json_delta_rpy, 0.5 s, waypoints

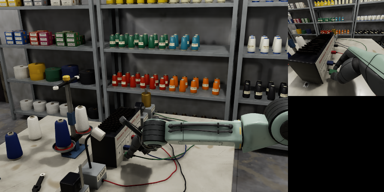R 749 0 60, 60 -1 -80, -2 -100 0, 4, tips 20 39 149, 21 70 151, 8 54 76, -14 51 67. Camera 316 767 599, 41 -84 -34, -90 -43 -3

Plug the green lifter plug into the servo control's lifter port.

{"arm": {"position": {"x": 4.1, "y": 0.6, "z": 0.4}, "rotation": {"roll": 0.1, "pitch": 0.0, "yaw": 0.1}, "grip": 0.00, "thumb": {"thumb_x": 0.9, "thumb_y": 13.1, "thumb_z": -4.0}, "index": {"index_x": 2.0, "index_y": -13.0, "index_z": -4.0}, "middle": {"middle_x": 0.0, "middle_y": 0.1, "middle_z": 0.0}, "ring": {"ring_x": 0.0, "ring_y": 0.0, "ring_z": -0.1}}}
